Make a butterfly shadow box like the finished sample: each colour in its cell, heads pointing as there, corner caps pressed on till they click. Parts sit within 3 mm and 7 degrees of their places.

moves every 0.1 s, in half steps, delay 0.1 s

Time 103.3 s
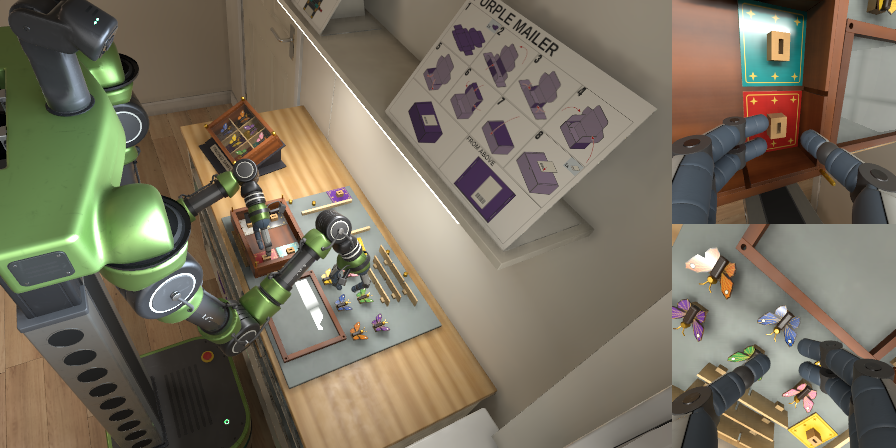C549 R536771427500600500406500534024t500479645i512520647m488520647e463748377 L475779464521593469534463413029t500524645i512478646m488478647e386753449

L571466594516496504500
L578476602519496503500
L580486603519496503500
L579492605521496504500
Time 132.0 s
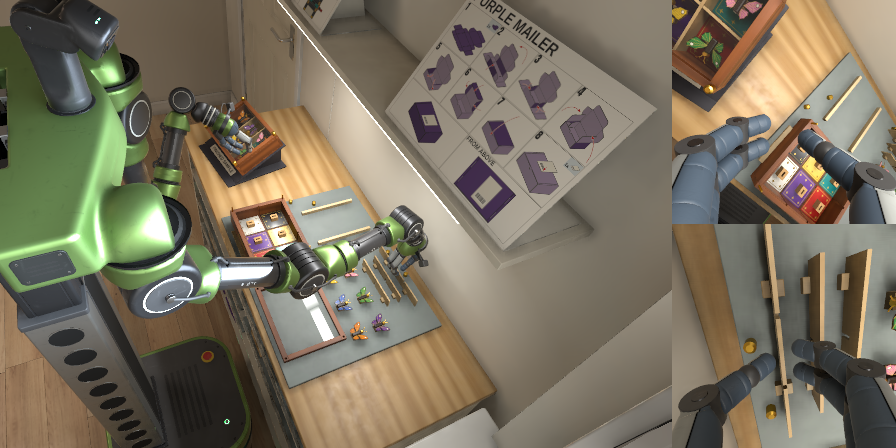C549 R579783454488599494410487458014t500484646i512515647m488515646e501716399 L450740530545587521585465462024t500521646i512480647m488480647e395753461

R499524497
R498516499
hold
hold
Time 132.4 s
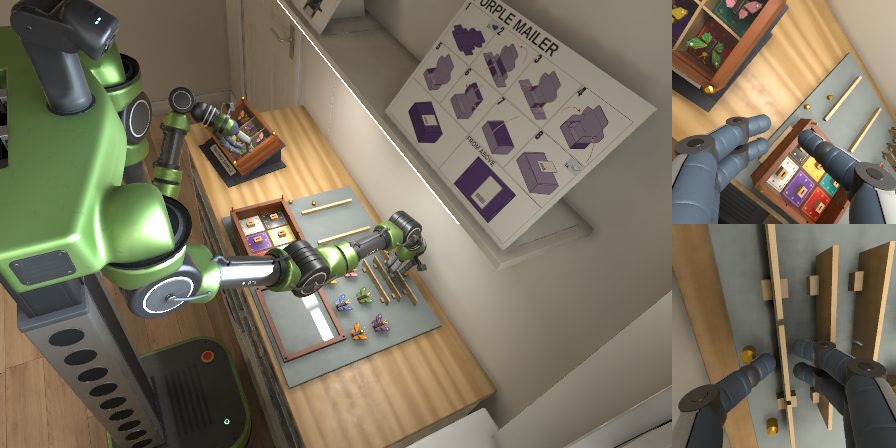C549 R579788454488599494410487458014t500484646i512515647m488515646e502715399 L450740530545587521585465462024t500521646i512480647m488480647e395753461

hold
R497498496t500504500i500496500m500496500
Rt500505500i500495500m500495500
Rt500505500i500495500m500495500
Rt500505500i500495500m500495500
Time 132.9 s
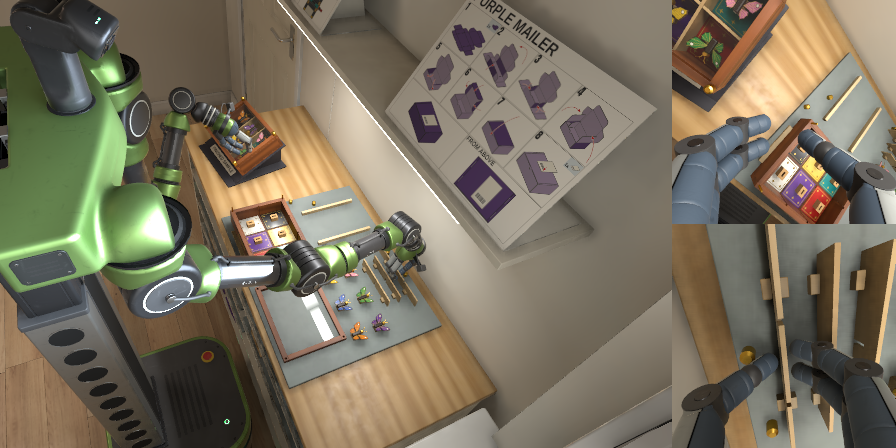C549 R579789454488599494410487458009t500487646i512513647m488512647e501715399 L450740530545587521585465462024t500521646i512480647m488480647e395753461

Rt500505500i500495500m500495500
Rt500503500i500495500m500495500
Rt500505498i500496499m500497499
Rt500513493i500490495m500491495
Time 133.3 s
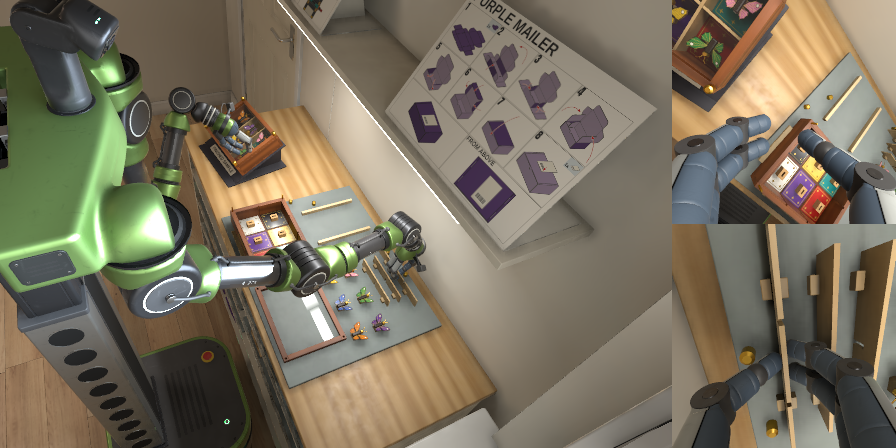C549 R579788454488599494410487458001t500490646i512509647m488508647e501715399 L450740530545587521585465462024t500521646i512480647m488480647e395753461

Rt500521488i500485492m500485492
Rt500522487i500483491m500483491
R499494497i500482491m500482491
R499482497
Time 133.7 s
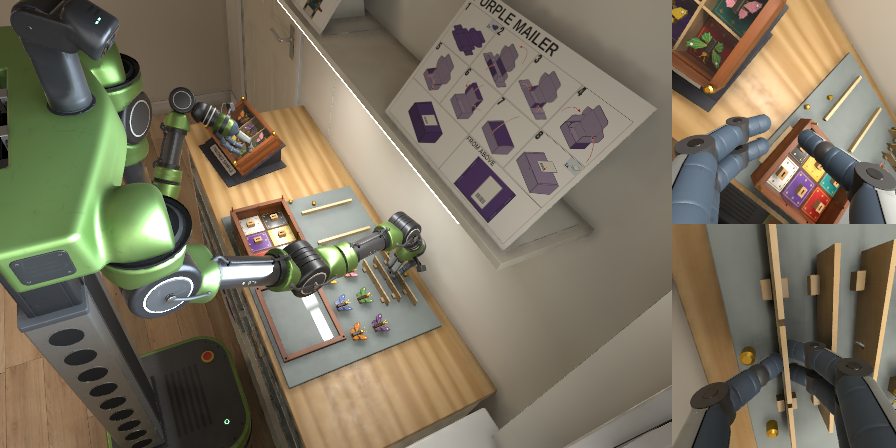C549 R579789454488599494410487458000t500493645i512508647m488508646e501715399 L450740530545587521585465462024t500521646i512480647m488480647e395753461

R496466498
R486450502
R468440506
R436436515
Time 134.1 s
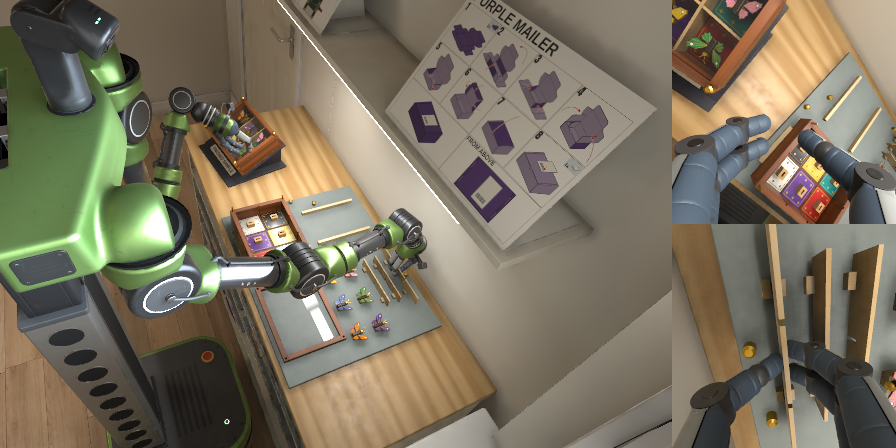C549 R579784454488599494410487458000t500493645i512508647m488508646e500717398 L450740530545587521585465462024t500521646i512480647m488480647e395753461

R409436521
R385444527
R377452530
R371462534
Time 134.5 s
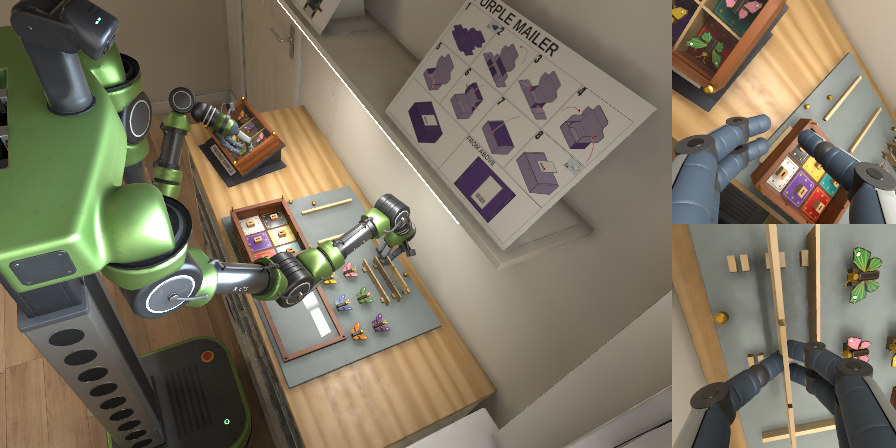C549 R566774458489599495410488457000t500493645i512508647m488508646e491726397 L450740530545587521585465462024t500521646i512480647m488480647e395753461

R368470534501500503500
R368476534
R368478532
R368482532
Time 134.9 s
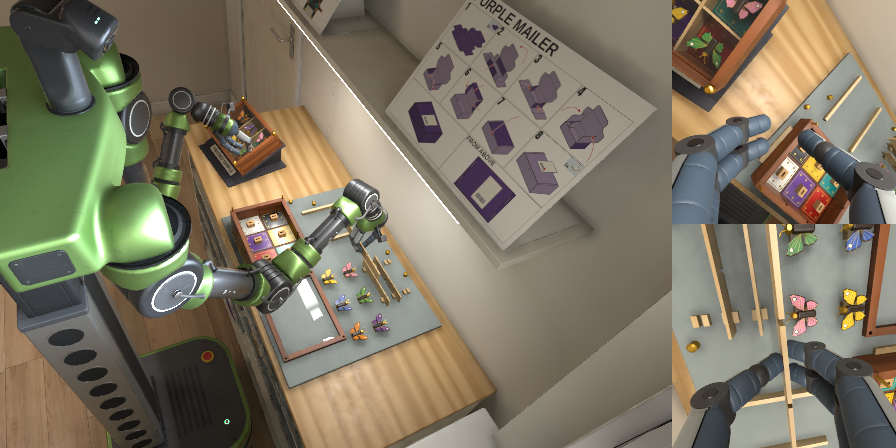C549 R545768464489599495410488457000t500493645i512508647m488508646e479734397 L450740530545587521585465462024t500521646i512480647m488480647e395753461

R367484534
R368488534
R368492534
R368494532
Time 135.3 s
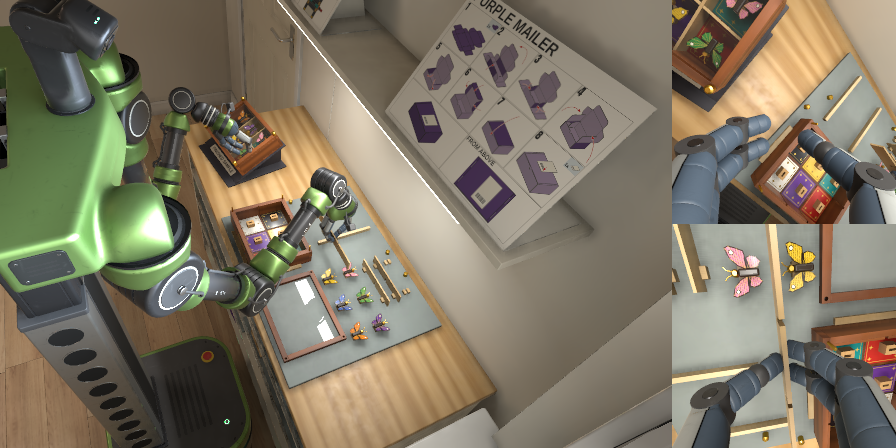C549 R522766470488599495410487458000t500493645i512508647m488508646e469738397 L449740530545587521585465462024t500521646i512480647m488480647e395753461

R368498532
R367502534
R369508533501500503500
R369516533
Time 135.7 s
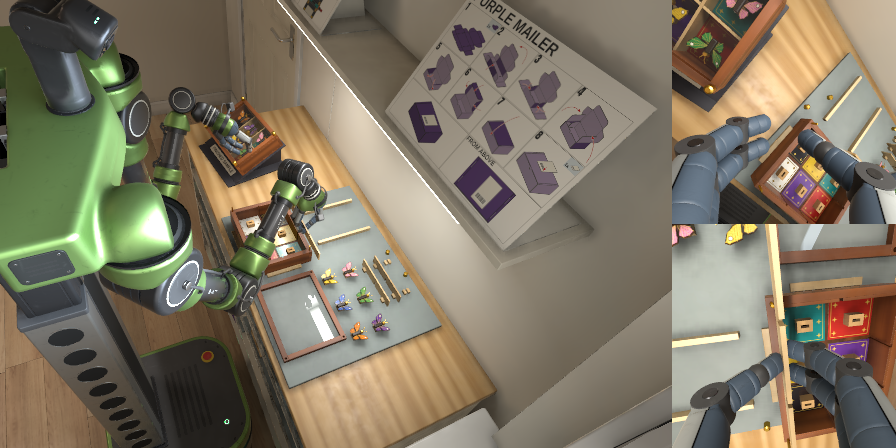C549 R500765476488599495410487457000t500493645i512508647m488508646e459741397 L450740530545587521585465462024t500521646i512480647m488480647e395753461

R377526530
R403534523
R435538514
R465528507t500520489i500482490
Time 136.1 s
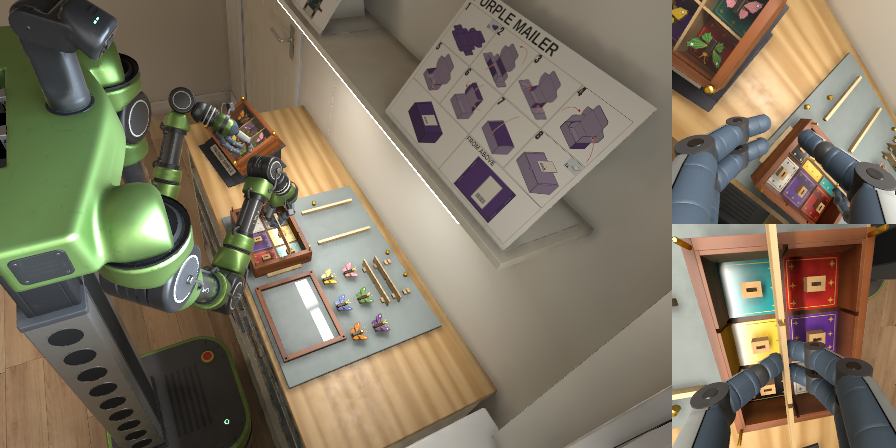C549 R480769481487599495410487457000t500493645i512508647m488508646e451742398 L449740530545587521585465462024t500521646i512480647m488480647e395753461

hold
hold
R499500497
hold
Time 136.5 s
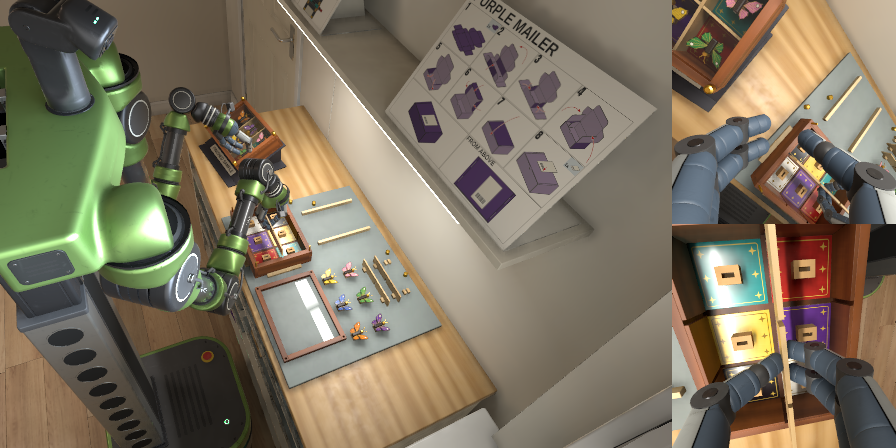C549 R475773482487599495411486457000t500493645i512507646m488508646e450742397 L450740530545587521585465462024t500521646i512480647m488480647e395753461

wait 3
R501498498
hold
R501498498
hold
hold
R501502498
R502506501501500503500
R502510501
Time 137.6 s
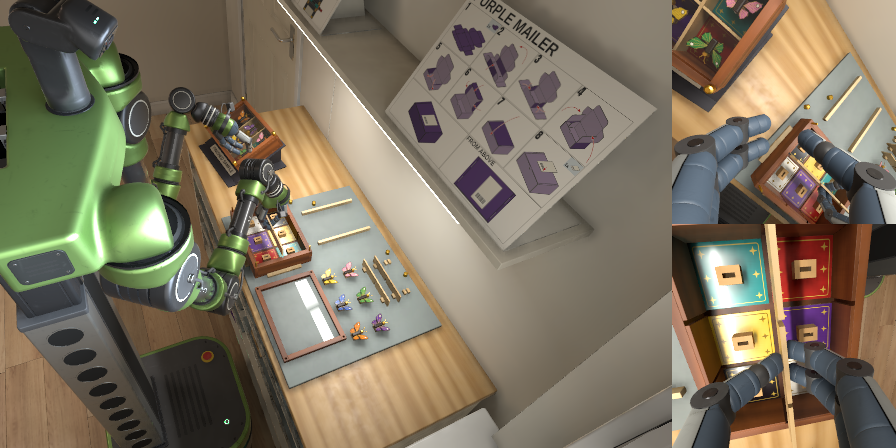C549 R476773482487599495411486457000t500493645i512507646m488508646e450742397 L450740530545587521585465462024t500521646i512480647m488480647e395753461

R503508499
R501508498
R500508496
R498508495
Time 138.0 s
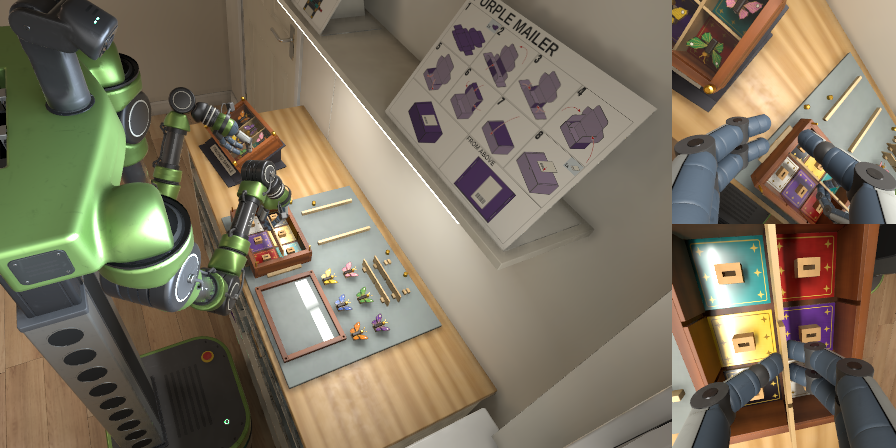C549 R476775483486599496411485457000t500493645i512507646m488508646e450742397 L450740530545587521585465462024t500521646i512480647m488480647e395753461

R499506493
R500504496
R500504496498500499500
R499506497
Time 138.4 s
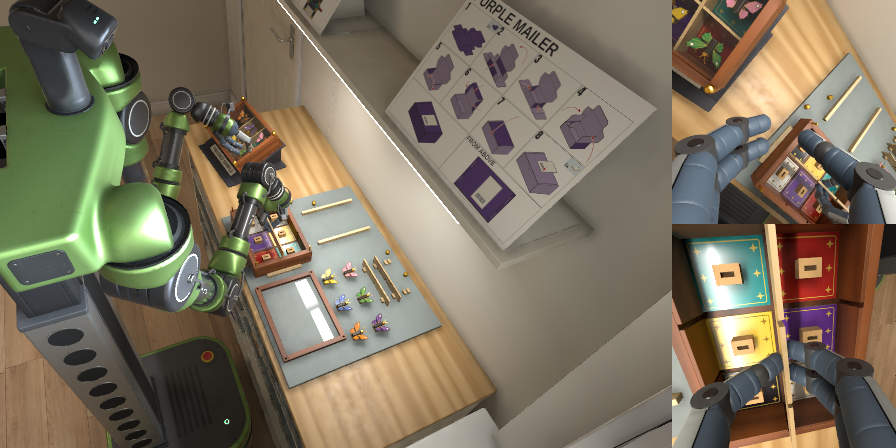C549 R476776482486599496411485457000t500493645i512507646m488508646e450743396 L449740530545587521585465462024t500521646i512480647m488480647e395753461

R499506497
R499508497498500499500
R499508497
hold
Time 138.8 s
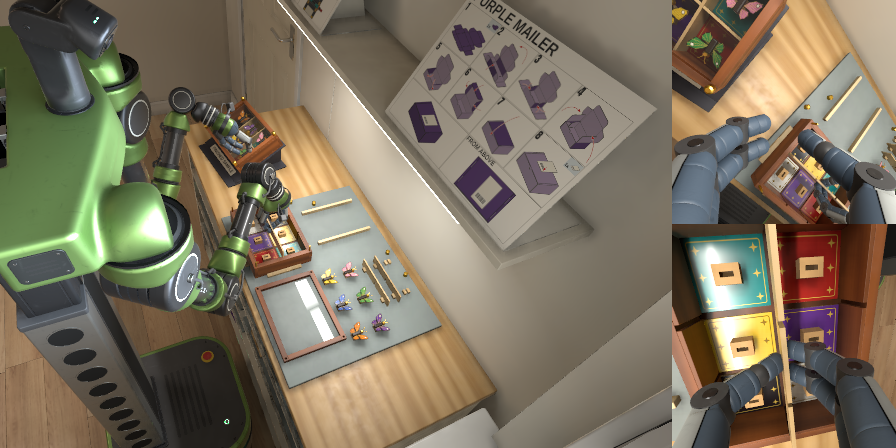C549 R476777483486599495411485458000t500493645i512507646m488508646e450743397 L449740530545587521585465462024t500521646i512480647m488480647e395753461

hold
hold
R499512497
R499526497
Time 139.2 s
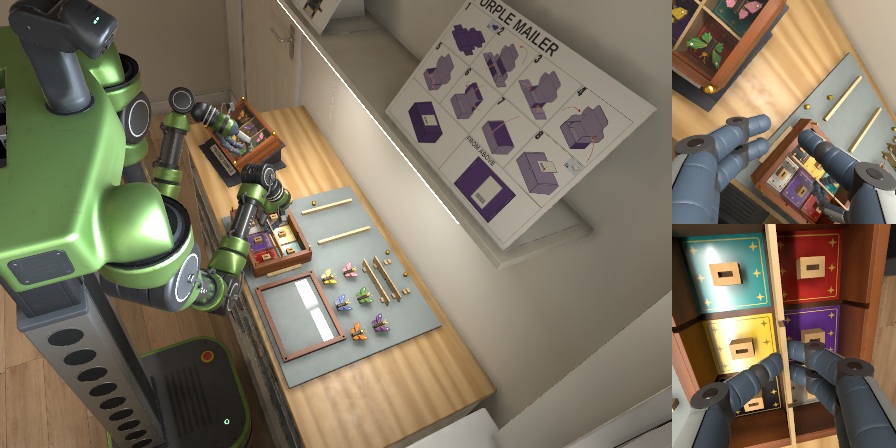C549 R476778483486599494411485458000t500493645i512507646m488508646e450743397 L450740530545587521585465462024t500521646i512480647m488480647e395753461

R499538497t500519490m500481490
R500540496
R499536497
R499528497
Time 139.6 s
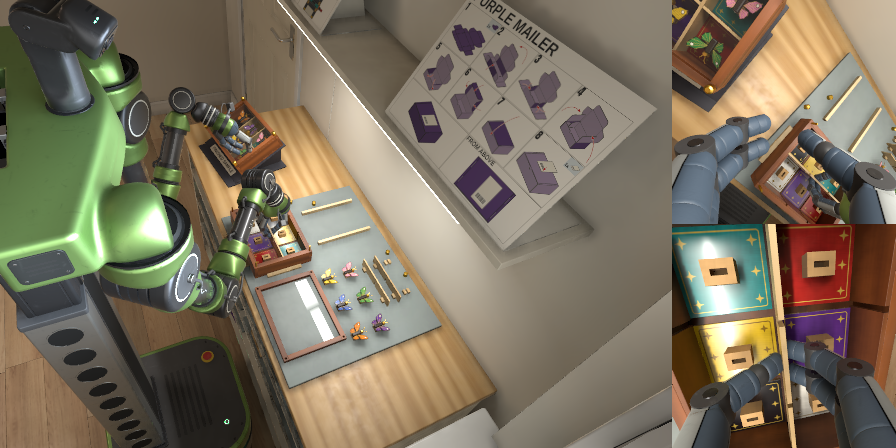C549 R476784483486599494411485458000t500493645i512507646m488507646e450743396 L450740530545587521585465462024t500521646i512480647m488480647e395753461

R499516497
hold
hold
hold
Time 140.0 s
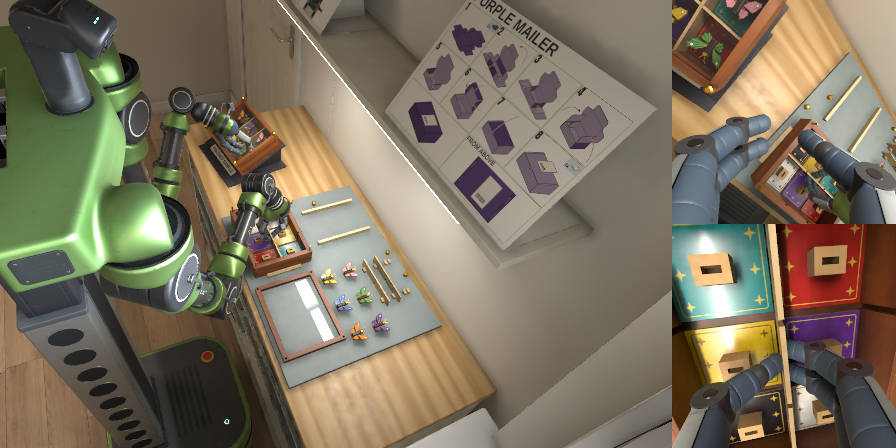C549 R476787482486599494411485458000t500493645i512507646m488507646e450743395 L450740530545587521585465462024t500521646i512480647m488480647e395753461

R501500498t500515493i500486494m500486493
Rt500505498i500495498m500495498
Rt500499500i500501500m500501500
R499500497t500498500i500502500m500502500
Rt500497500i500503500m500503500
Rt500496500i500504500m500504500
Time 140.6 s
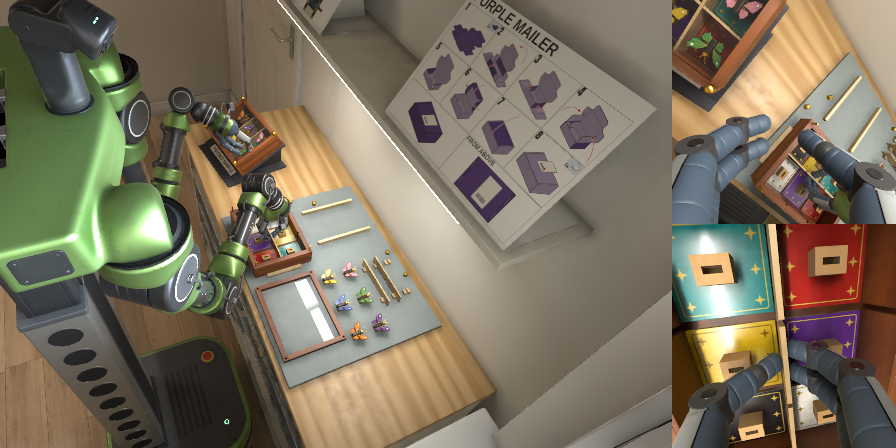C549 R476787482486599494411485458002t500491645i512510647m488510647e450743395 L449740530545587521585465462024t500521646i512480647m488480647e395753461

Rt500495500i500505500m500504500
Rt500496500i500503500
Rt500497500i500502500m500502500
hold
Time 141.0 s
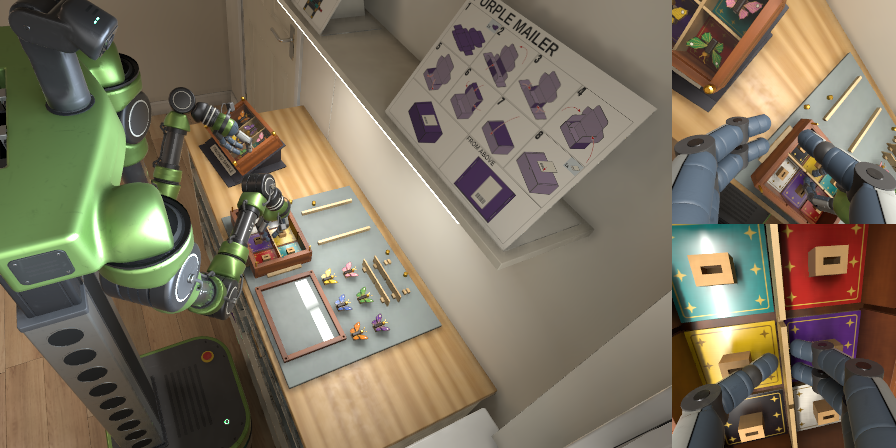C549 R476788482486599494411485458011t500486645i512514647m488514647e450744395 L450740530545587521585465462024t500521646i512480647m488480647e395753461

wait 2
R499494497t500499501 L499494497
R499480497e500482500 L499480497e500482500
R499462497e500464500 L499462497e500464500
R498446499e499448502 L499444497e500448500
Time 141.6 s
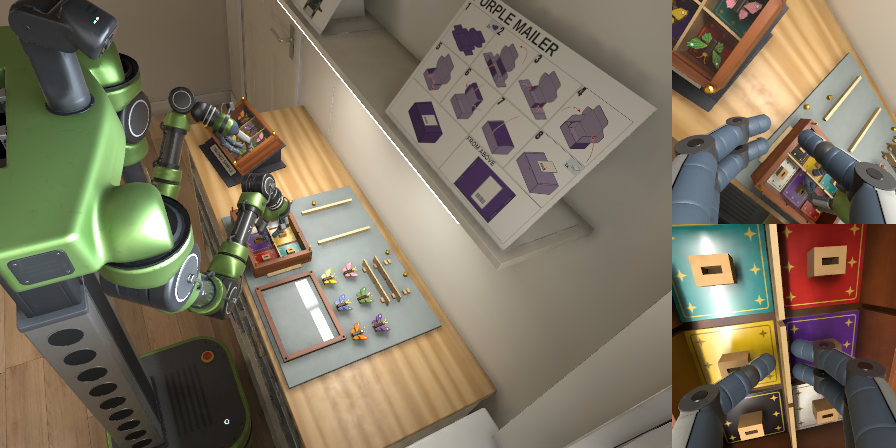C549 R476787482486599494411485458014t500484646i512515647m488515647e450743395 L450739530545587521585465462024t500521646i512480647m488480647e395753461

R499438497e499444502 L497438496e501444503
R499440497e499444502 L497438496e501444503
R501450498e500446500 L499450497e498446495
R501470498e500462500 L499468497e498462495
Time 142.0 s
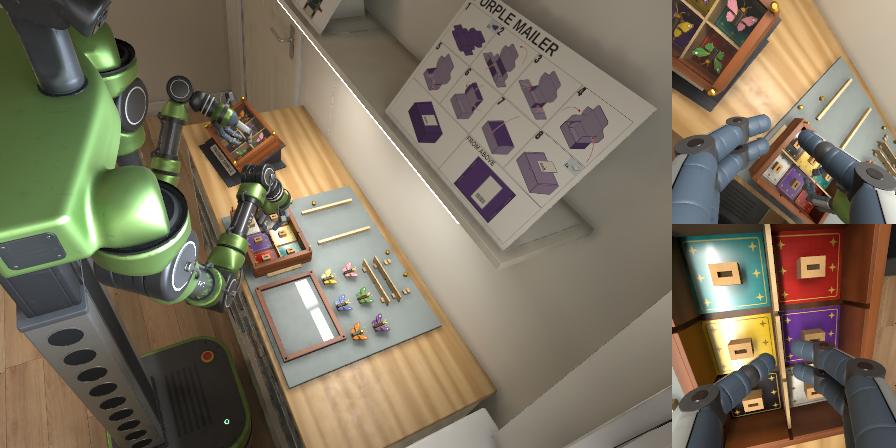C549 R476777482486599494411485458014t500484646i512515647m488515647e450734395 L449730530545587521585465462024t500521646i512480647m488480647e395744461

R499486497 L499486497
hold
hold
hold
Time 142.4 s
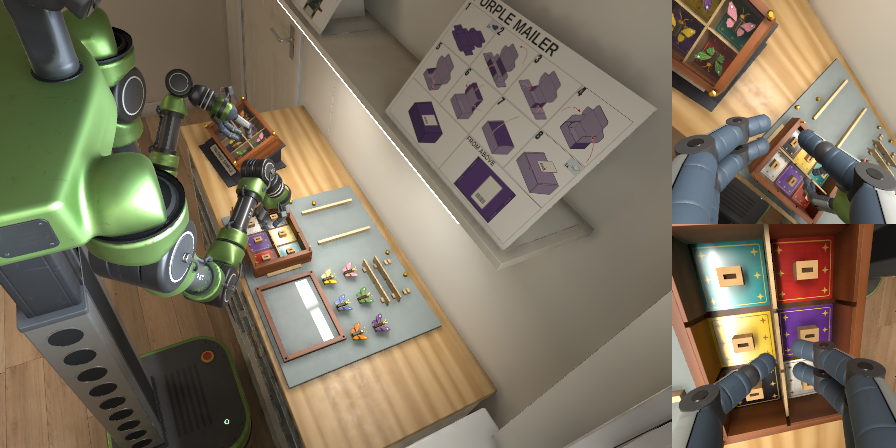C549 R476774482486599494411485458014t500484646i512515647m488515647e450729395 L449726530545587521585465462024t500521646i512480647m488480647e395739460

R504496488501516498500 L521512511499504497500t500497500i500503500m500503500
R507496477501532498500 L546528525497510496500t500497499i500502499m500502499
R515496461501554498500 L579548542498516495500t500494498i500505499m500505499
R520498452501570498500 L601560553499522493500t500499500i500501500m500501500
R522496444501582498500 L620570556505524494500t500496499i500503499m500503499
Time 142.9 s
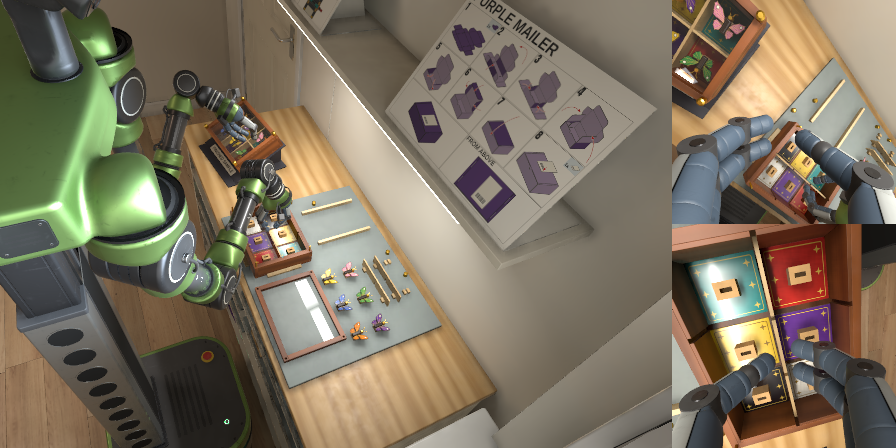C549 R477773480486599497405486471014t500484646i512515647m488515647e449730393 L456730534547586518583463458018t500518645i512483646m488483646e396739464

R523496442499588497500 L630572554512526495500t500500501i500501501m500501501
R522494439501590498500 L634572550521528495500t500498500i500502500m500502500
R523496436504588497500 L637570544530532495500t500501501m500501501
R524496434516584495500 L640566537541534494500
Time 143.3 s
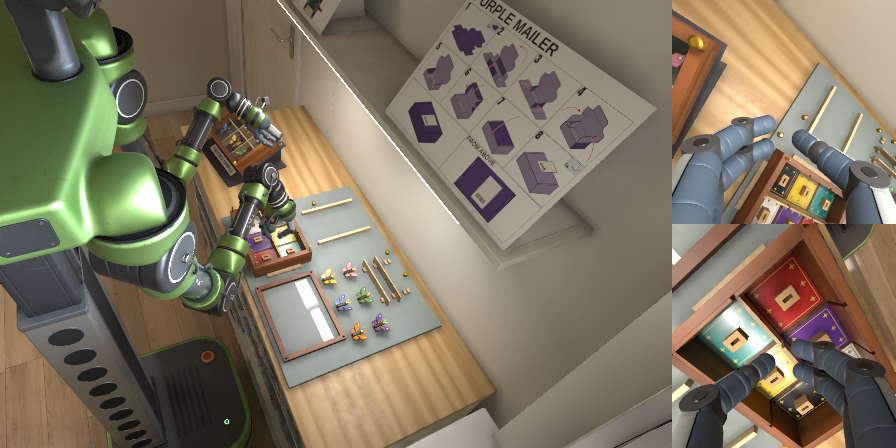C549 R481773471487599504403487520014t500484646i512515647m488515647e450732390 L477742543552584514575463445014t500516645i512485647m488485646e402737473

R523496431528580489500 L646562531551538492500
R525498428539576488500 L648556521560542492500
R523496427543576490500 L647548511569546492500
R523498429545576496500 L641536500574550490500
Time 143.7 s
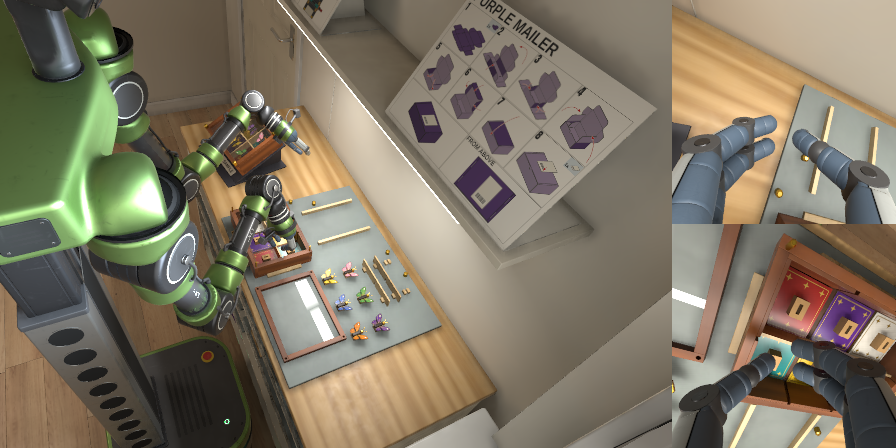C549 R486772460498598522422485561014t500484646i512515647m488515647e448736378 L501753550559578523559478423014t500516646i512485646m488485647e411734480

R523498433544576502500 L633526489577552490500
R523498437543576508500 L624514480577554490500
R522498439541578512500 L615506471575556489500
R520498443539578515500 L607500460574558490500
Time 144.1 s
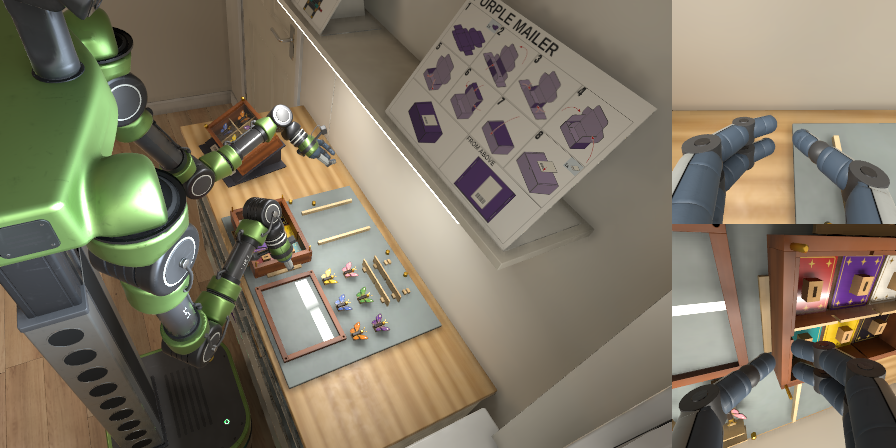C549 R490772449513589544454466582014t500484646i512515647m488515647e444739362 L524759550571562534534513407014t500516646i512485646m488485647e421730484

R518498446537580521500 L599498451572558489500
R516498450535578524500 L590494442571558489500
R514498454531578527500 L583492437569560488500
R515498456530578529500 L576492429568562489500
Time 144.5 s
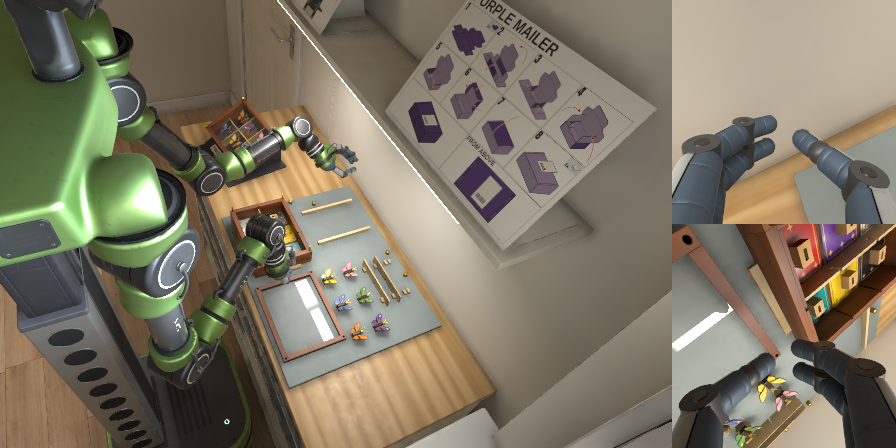C549 R494771441526580554498445583014t500484646i512515647m488515647e439739352 L542758543585543530505551414014t500516646i512485646m488485647e429727484

R514496460527580531500 L568492422568562489500
R514498460526580533500 L561496419568564489500
R515496461525578535500 L554498415565564490500
R515498461522578536500 L546500413565566490500
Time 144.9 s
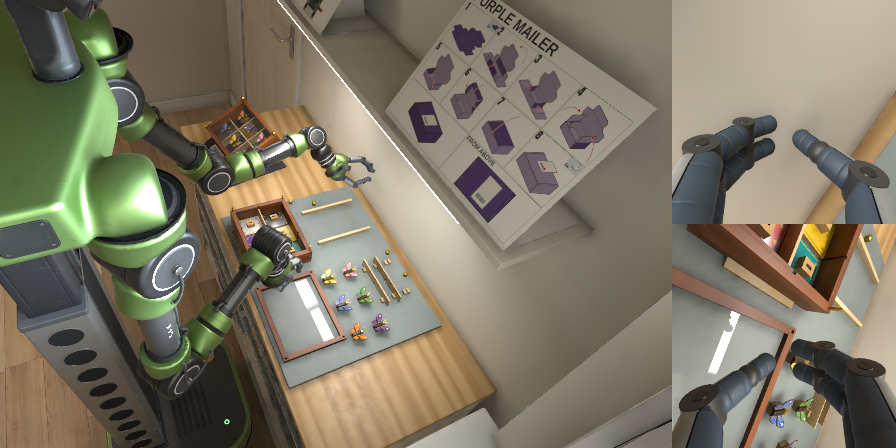C549 R497771434537577552544436563014t500484646i512515647m488515647e436739347 L555757530595529511483580443014t500516646i512485646m488485647e435725483

R515496461520578537500 L539502410563566491500
R515496461516578539500 L530506410563568491500
R516496459515578541500 L524510412562568493500
R517496457512578542500 L515516413562568493500
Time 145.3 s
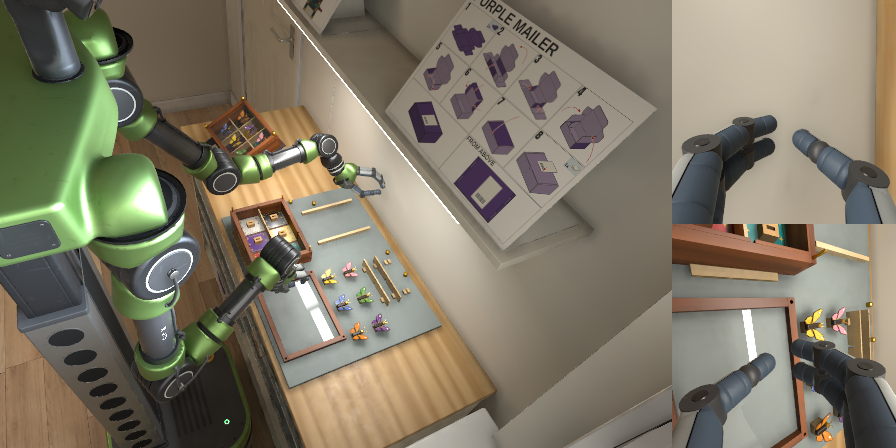C549 R500771427543580543578444527014t500484646i512515647m488515647e433739346 L563758515596524483473595485014t500516646i512485646m488485647e440722482

R519496458512578542500 L511518416561570495500
R521496454508578542500 L502522420559570494500
R523496451507578544500 L497524427558570496500
R524496447503576544500 L489528432558570496500
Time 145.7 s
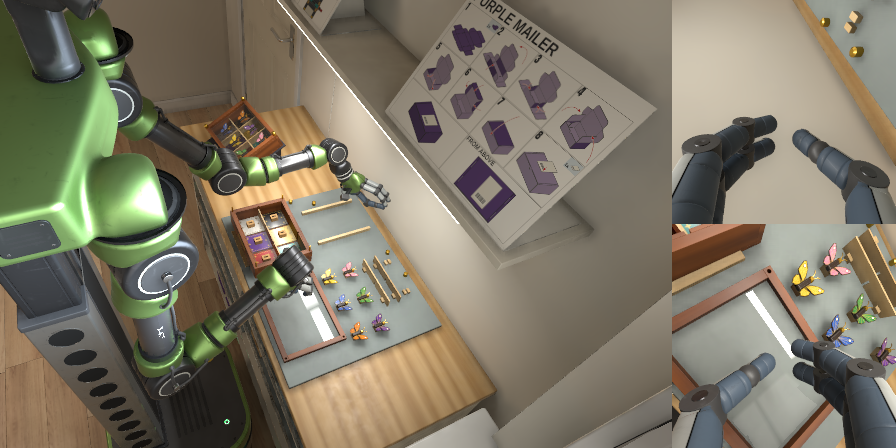C549 R503770420539587530592465484014t500484646i512515647m488515647e433739348 L565761500584532456480593529014t500516646i512485646m488485647e444720480

R524496443501578543500 L487528437559572498500
R526496439497578541500 L480530445558572500500
R529496434495578540500 L478532455558572500500
R532494431491578540500 L476530463558572500500
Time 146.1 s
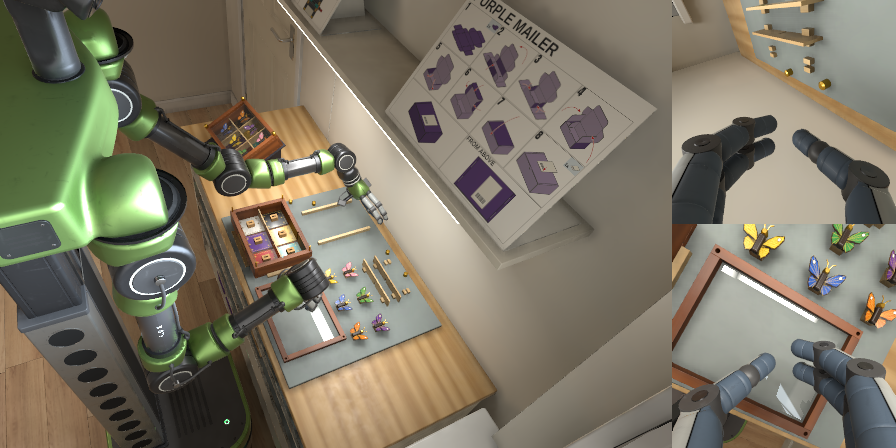C549 R507770410526595516582488444014t500484646i512515647m488515647e435739351 L563767489562549439501578563014t500516646i512485646m488485647e448718477

R532496427487580538500 L473530473557572502500
R532496427487580534500 L471530481556572504500
R532498429489582526500 L471528490558572505500
R527498433494584517500 L474522498557574506500
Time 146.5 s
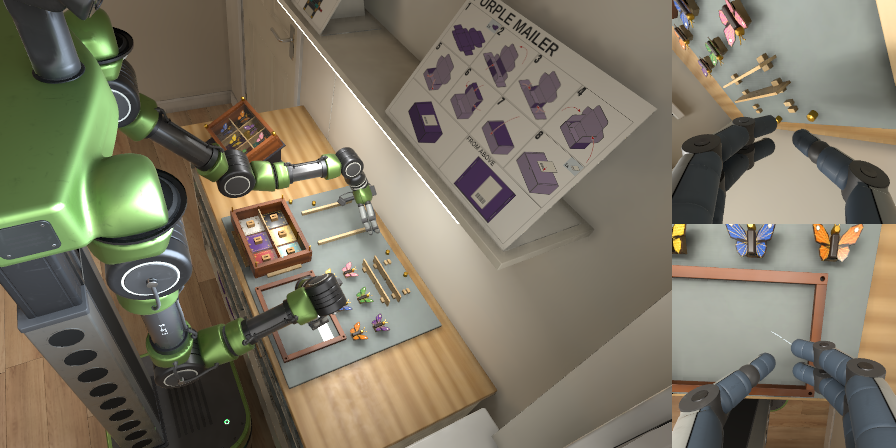C549 R512770398508600503549499413014t500484646i512515647m488515647e439739353 L558773484536570438531554579014t500516646i512485646m488485647e451717475

R523500440498582508500 L477518506555570507500
R514498458499560502500 L483510507538550505500
hold
hold
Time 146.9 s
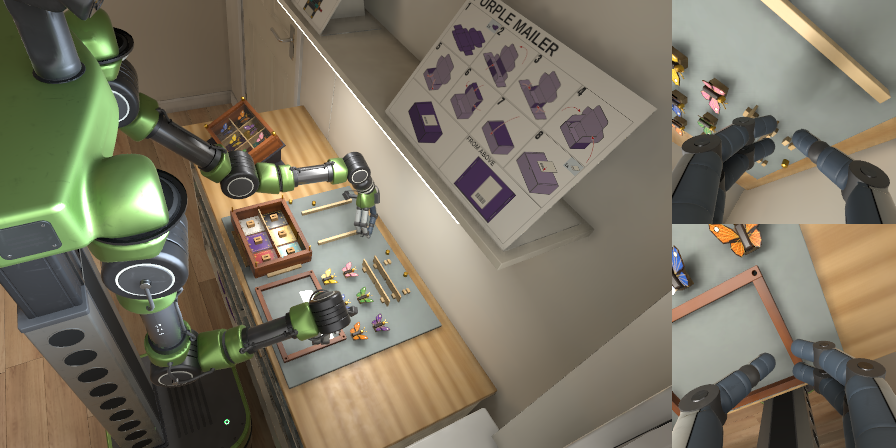C549 R517770388500600500506500400014t500484646i512515647m488515647e437739353 L554777484511588454560532574014t500516646i512485646m488485647e454715472

hold
hold
R497500501500500500500 L497498501
R503500490500516500500 L496498504511512501500
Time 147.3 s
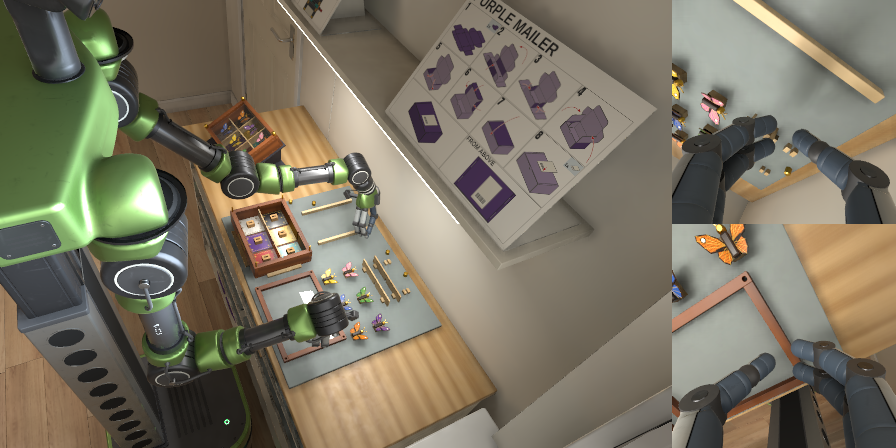C549 R517770387500600499501499400014t500484646i512515647m488515647e436739353 L553777485509589456563530572014t500516646i512485646m488485647e455715472

R509502473503542499500 L489502512530534504500
R514502462503556499500 L487502521543552508500
R512504463503554499500 L486500527546558510500
R509504473501540498500 L490494529545554509500
